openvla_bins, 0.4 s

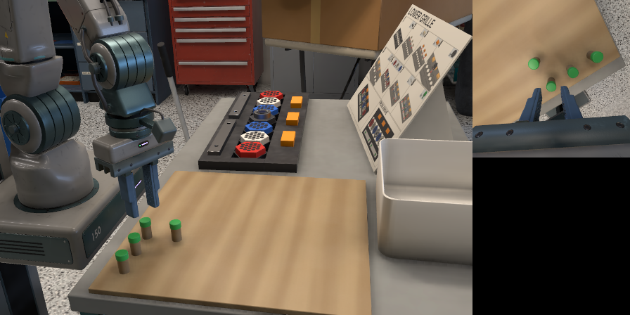R -146 72 783, 5 91 40, -67 33 -66, 30. Camera 1276, -5 -91 -41

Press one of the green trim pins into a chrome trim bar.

128 139 132 128 128 128 69
